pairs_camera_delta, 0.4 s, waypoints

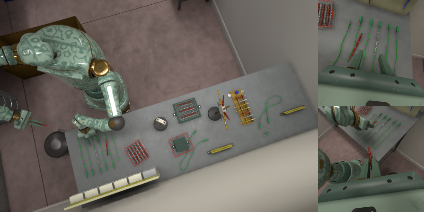R -746 113 1218, 65 35 68, -30 93 -19, 7. L -457 253 1349, 21 78 59, -95 31 -7, 46. Base. Camera 1463, 1 -19 -98

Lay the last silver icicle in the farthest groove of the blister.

R: position x=+0 y=+0 z=+0 grip=-2 | L: position x=-22 y=+82 z=-11 rotation rx=+0.8 ry=-0.4 rz=+0.7 | base forward=+0 left=+0 turn_left=+0.0
